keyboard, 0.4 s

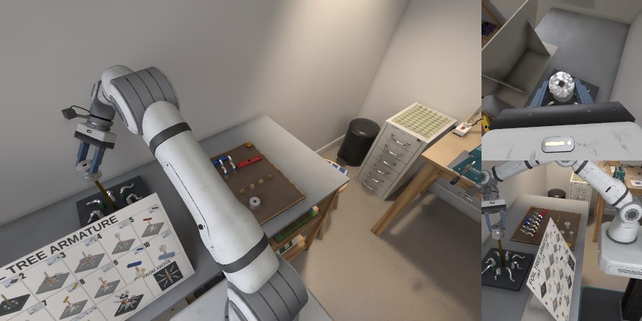R -466 519 475, -31 70 -64, -90 0 44, 48. Base. Camera 781, 0 72 69, 100 0 0

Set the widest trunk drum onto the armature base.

> f9 x4
